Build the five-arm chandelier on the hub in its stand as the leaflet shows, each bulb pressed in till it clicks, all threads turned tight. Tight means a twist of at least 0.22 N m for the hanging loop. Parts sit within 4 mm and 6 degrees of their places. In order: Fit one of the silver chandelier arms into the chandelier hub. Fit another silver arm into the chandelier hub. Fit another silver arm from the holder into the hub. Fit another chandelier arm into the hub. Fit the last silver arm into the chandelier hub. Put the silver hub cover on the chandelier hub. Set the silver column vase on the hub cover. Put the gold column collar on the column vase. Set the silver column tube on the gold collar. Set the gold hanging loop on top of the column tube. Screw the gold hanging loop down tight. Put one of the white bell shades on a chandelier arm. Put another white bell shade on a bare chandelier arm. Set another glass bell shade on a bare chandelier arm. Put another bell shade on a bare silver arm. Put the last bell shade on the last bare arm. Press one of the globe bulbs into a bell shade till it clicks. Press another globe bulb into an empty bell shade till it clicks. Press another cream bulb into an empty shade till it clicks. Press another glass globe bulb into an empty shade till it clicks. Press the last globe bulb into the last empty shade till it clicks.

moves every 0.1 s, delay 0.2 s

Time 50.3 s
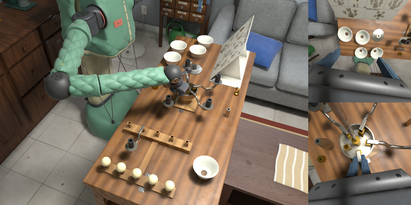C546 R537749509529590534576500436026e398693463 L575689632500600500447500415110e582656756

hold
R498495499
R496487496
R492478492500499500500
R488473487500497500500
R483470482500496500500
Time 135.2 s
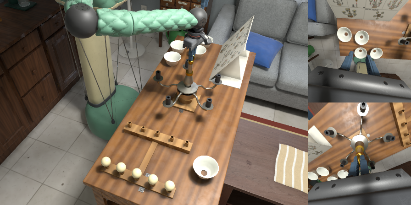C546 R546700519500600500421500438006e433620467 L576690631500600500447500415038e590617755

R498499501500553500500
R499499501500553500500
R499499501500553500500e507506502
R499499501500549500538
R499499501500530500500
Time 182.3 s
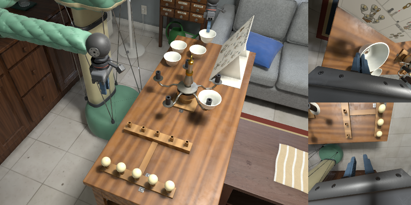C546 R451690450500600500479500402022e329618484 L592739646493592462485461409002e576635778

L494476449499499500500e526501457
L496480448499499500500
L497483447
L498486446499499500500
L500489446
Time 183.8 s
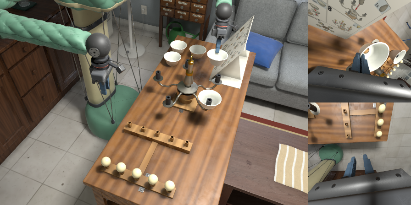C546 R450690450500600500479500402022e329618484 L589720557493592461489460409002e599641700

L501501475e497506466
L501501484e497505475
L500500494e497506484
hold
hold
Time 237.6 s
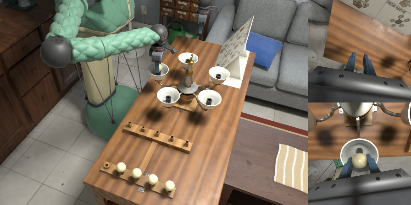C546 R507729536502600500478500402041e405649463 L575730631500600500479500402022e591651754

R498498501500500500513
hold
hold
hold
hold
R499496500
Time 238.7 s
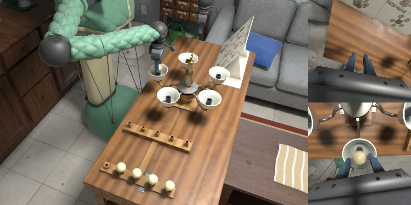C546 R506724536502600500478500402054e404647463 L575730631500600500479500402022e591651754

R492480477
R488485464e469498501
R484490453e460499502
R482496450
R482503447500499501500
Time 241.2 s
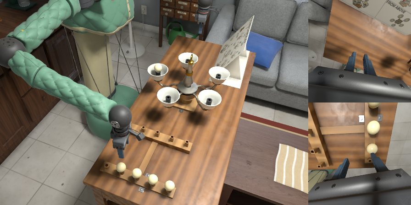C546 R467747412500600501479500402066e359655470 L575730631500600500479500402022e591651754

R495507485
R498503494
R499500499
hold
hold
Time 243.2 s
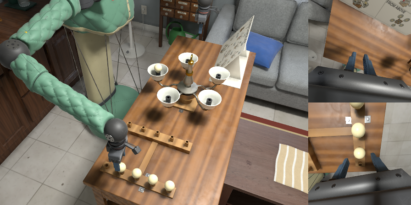C546 R464751404500600500479500402066e362656469 L575730631500600500479500402022e591651754

R500523501
R499520501
R499512501
R499505502
hold
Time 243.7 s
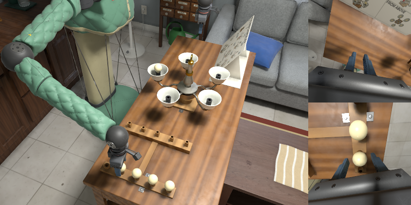C546 R464763404500600500479500402066e365659468 L575730630500600500479500402022e591651754

hold
R500497501500499500460
R500497501500499500460
R500498501500500500460
R499498501500500500460
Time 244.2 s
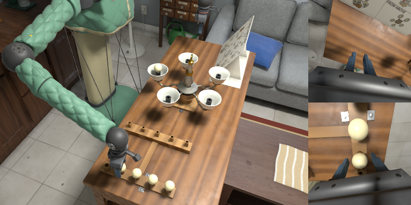C546 R464764404500600500480500402066e365659468 L575730631500600500479500402022e590651754

R499498501500500500460
R499498501500500500490
R500498502500500500490
R500498502500500500490
hold
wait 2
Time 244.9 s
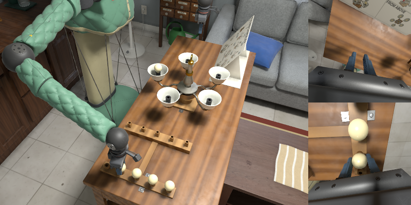C546 R464764404500600500480500402041e365659468 L575730631500600500479500402022e591651754

hold
R500494501
R500489501
R499483501
R500479503e503494499
R505478509
R510479517
R516478528
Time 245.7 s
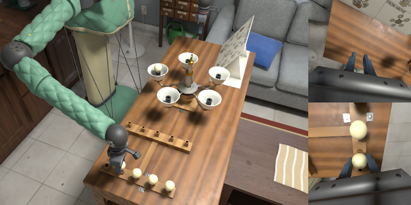C546 R465757405500600500480500402041e363657469 L575730631500600500479500402022e590651754

R522474535
R525473540
R526472542
R526472544e513493496
R526472543e515493496
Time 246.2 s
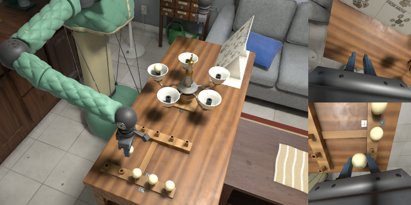C546 R476745421500600500480500402041e363655469 L575730631500600500479500402022e591651754

R526473543e518494496
R527474544e521495495
R527473543e522493495
R527473544501499499500e523491495
R526475544
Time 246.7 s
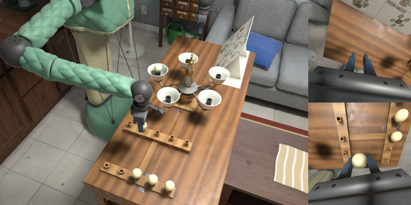C546 R490731444500600500480500402041e369651467 L575730631500600500479500402022e591651754

R527476545
R527477544
R528479545501500500500
R528486545e536492495
R527494544501499500500e538494496
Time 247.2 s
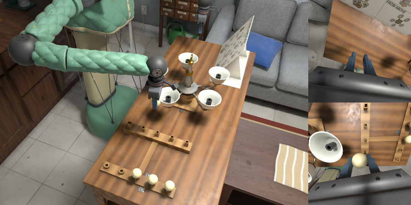C546 R505719466501600501480501402041e380647465 L575730631500600500479500402022e591651754

R522505539e534496497
R516514529
R510512517
R503513509
R500507503
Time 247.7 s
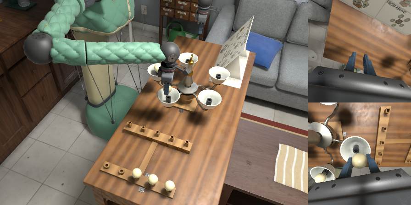C546 R518721485500600502481502402041e394646464 L576730631500600500479500402022e591651754

R499501501500500499500
hold
hold
hold
hold
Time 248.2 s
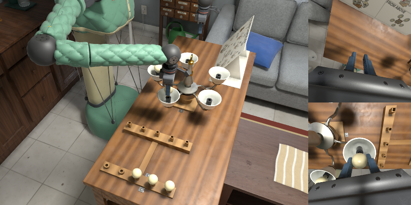C546 R518724486501600502481502402041e394647463 L575730631500600500479500402022e591651754

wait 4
R500501501
R500503501
R500504501
R500504501
R499504502
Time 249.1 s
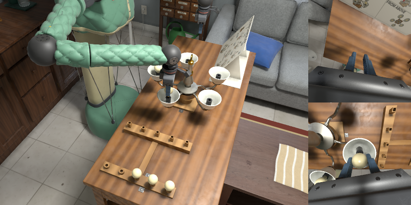C546 R518725486501600502481502402041e394648463 L575730631500600500479500402022e591651754

R499504502
R499504501
R499504501
R500504501
R500503502
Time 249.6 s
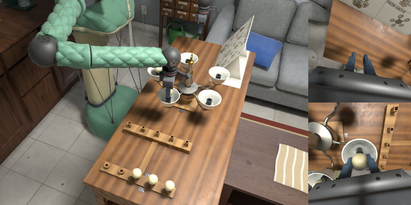C546 R518728486501600502481502402041e395649463 L575730631500600500479500402022e591651754

hold
R499499501
hold
hold
R500503501
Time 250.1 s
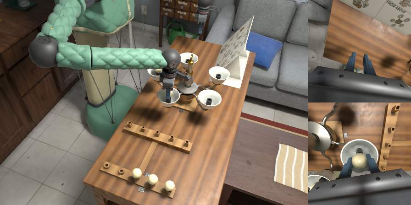C546 R518730486501600502481502402041e395649463 L575730631500600500479500402022e591651754

R500507501
R500511502
R499515502
R499517501
R499518502
hold
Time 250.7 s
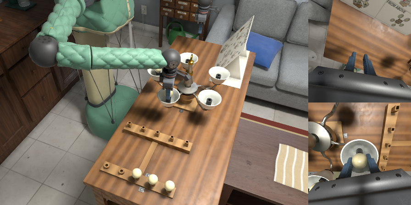C546 R518730486502600502481502402041e396650463 L575730631500600500479500402022e591651754

R499517502
R499511502
R499505501
R499499501
R499495502e506496500
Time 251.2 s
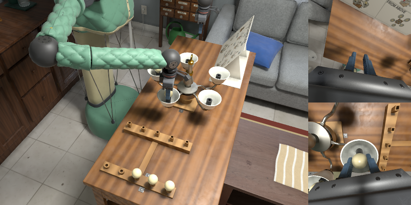C546 R518730486501600502481502402041e395650463 L575730631500600500479500402022e591651754

R499494502
hold
hold
hold
hold
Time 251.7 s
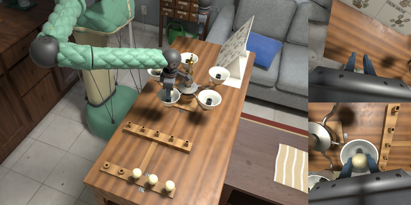C546 R519730486501600502481502402041e395649463 L576730631500600500479500402022e591650754

R499498501500500500500
hold
hold
hold
R499498501
hold
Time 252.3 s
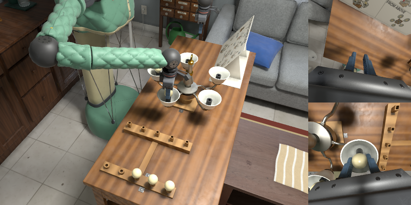C546 R518730487501600501481502402041e395649463 L575730631500600500479500402022e591650754

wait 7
R499498501500500500513
hold
hold
hold
hold
hold
R500497501
R500491501
R500485500501499500500
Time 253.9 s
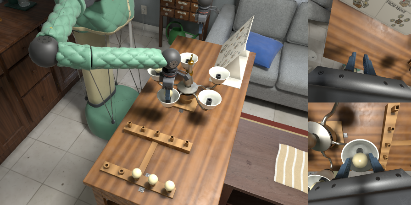C546 R518730487501600502481502402054e395649463 L575730631500600500479500402022e591650754

R500481500
R498479498500500500500
R496477493
R493478483
R487482470499501500500
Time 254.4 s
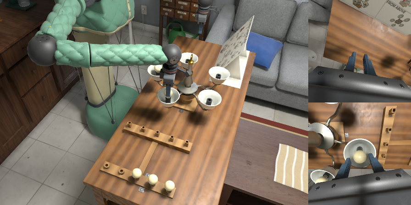C546 R518721485501600502481502402054e393646464 L575730631500600500479500402022e591650754

R482490460e485499501
R480499454e486501501
R479507451500500501512e489504501
R480513451e491506501
R481514452499501500500e492507501
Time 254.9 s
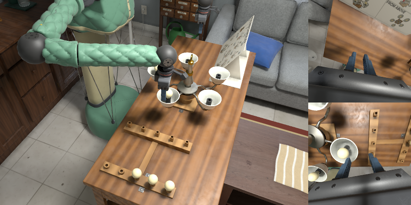C546 R510716466501600502481502402054e382646465 L575729631500600500479500402022e591650754

R482515455e496507500
R480518455e499507500
R481519456499500500500e500505500
R481520455
R482519455
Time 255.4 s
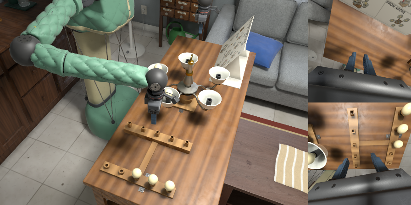C546 R500726440500600502480502402066e376650466 L575730631500600500479500402022e591651754

R482521456
R482521456
R482522456
R482521458e515505497
R484520464
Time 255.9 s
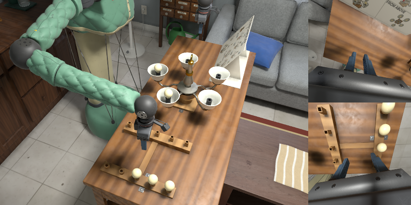C546 R490738415500600501480501402066e376654465 L575730631500600500479500402022e591651754

R488517470
R491515477
R493511486
R496507493499501500500
hold
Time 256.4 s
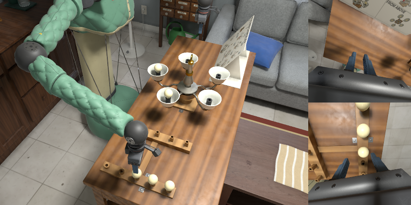C546 R483749398500600501480501402066e380656465 L575730631500600500479500402022e590651754

R499498501499500500500
R499497502
hold
hold
hold
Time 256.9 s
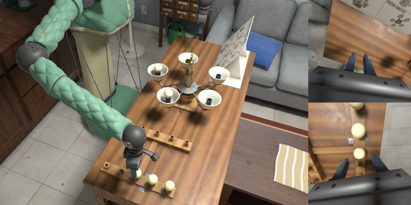C546 R482751397500600500479500402066e380657465 L575730631500600500479500402022e590651754

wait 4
R500507501
R500516501
R499522502
R499522502
R499518501
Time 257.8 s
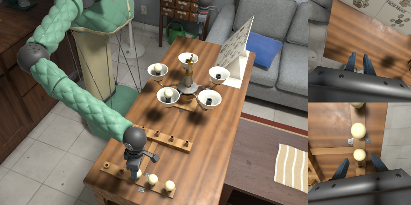C546 R482756397500600500479500402066e382659465 L575730631500600500479500402022e591651754

R500512501
R499505502
hold
hold
R500498501500500500460
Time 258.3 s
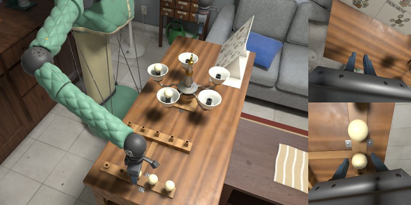C546 R482764397500600500479500402066e384661464 L575730631500600500479500402022e590651754

R500498501500500500460
R500498501500500500460
hold
hold
hold
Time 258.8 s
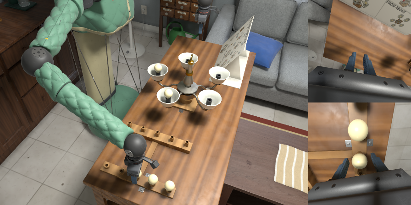C546 R482764397500600500479500402066e384661464 L575730631500600500479500402022e591651754

R499497502500500500460
R499497501500500500490
R500498501500500500490
R500498501499500500490
hold
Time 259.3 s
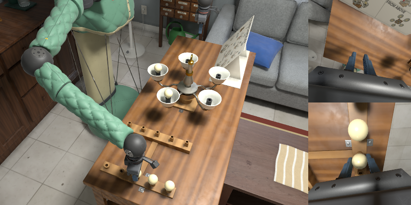C546 R482764397500600501479501402041e384661464 L575730631500600500479500402022e590651754

R499497502500500500500
hold
hold
R500498501
hold
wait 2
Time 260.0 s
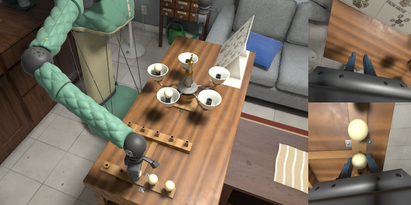C546 R482764397500600500479500402041e384661464 L575730631500600500479500402022e590651754

hold
hold
R499497501
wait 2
R499498502
hold
R499497501
R499493501
R499489501e509495499
R499483502e507494499
R501479503
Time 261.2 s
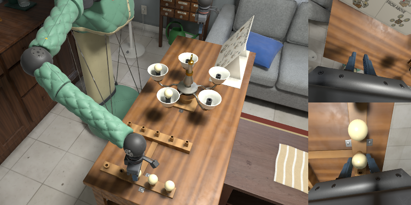C546 R482762397500600500479500402041e383660464 L575730631500600500479500402022e590650754

R505480509
R512482518
R520482528500499501500
R525480535
R528479540
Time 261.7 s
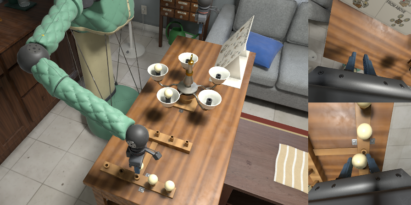C546 R486753404500600500480500402041e382657465 L575730631500600500479500402022e590650754

R528479542
R530479543500499500500e519492497
R530479544
R530479543
R531479544
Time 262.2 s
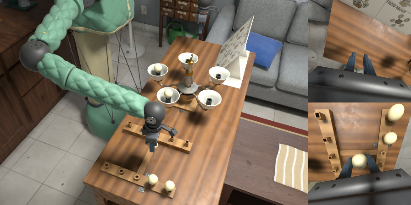C546 R502743425499600499481499402041e386653464 L575730631500600500479500402022e591650754

R529481543500499500500
R530480543
R530480544500499500500e534492499
R530481543e534489500
R530481544500499500500
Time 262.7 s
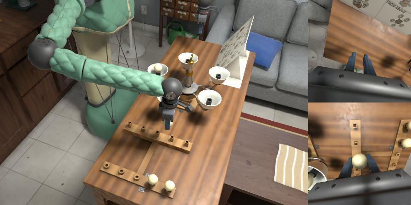C546 R519733447499600499482499402041e396650463 L575730631500600500479500402022e591650754

R530481543
R530481544500499501500
R530483543
R531483543500499500500e542492505
R531483542500498500500
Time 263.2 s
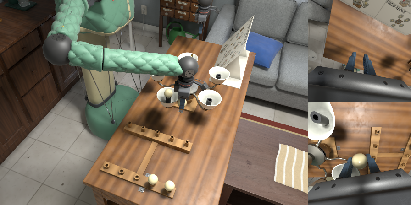C546 R536724470498600499484499401041e412646464 L575730631500600500479500402022e591651754

R532485542
R533488543
R534491542
R535492542500499500500e550498513
R535494542e550497515
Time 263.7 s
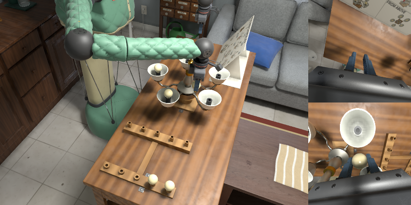C546 R555717492498600499485499401041e432642467 L575730631500600500479500402022e591651754

R535495541500499500500e549497517
R534498541
R535499541
R534502540500499500500
R532505537
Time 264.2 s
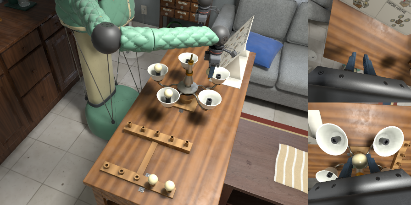C546 R574716514497600499487499401041e457640475 L576730631500600500479500402022e591650754

R527509532500499499500
R520512524e531508518
R511512514e524508514
R505511507
R500506502500499500500
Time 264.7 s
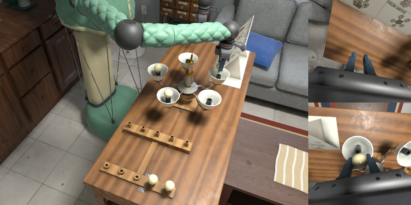C546 R588722529497600499488498401041e473642484 L576730631500600500479500402022e591650754

hold
hold
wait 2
R499499499
R498500498
hold
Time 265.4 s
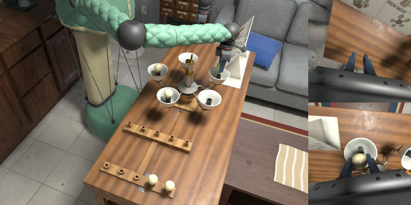C546 R589724530497600499489498401041e474644484 L576730631500600500479500402022e591650754

hold
R498498499
hold
hold
hold
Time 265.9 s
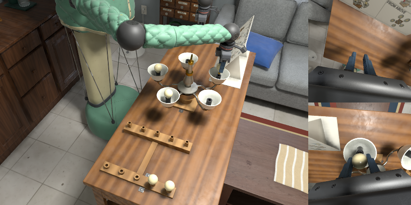C546 R588724529497600499489498401041e474644484 L576730631500600500479500402022e591650754

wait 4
R499500500
R499503499
R499504499
R498504499
R498504500
R498505500
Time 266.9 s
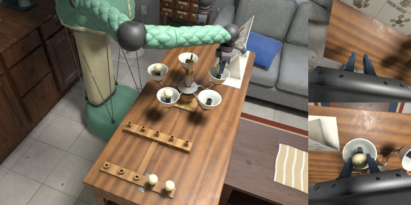C546 R589726529497600499489498401041e474645484 L576730631500600500479500402022e591650754

R499505499
R499504499
R498503500
R498503500
hold
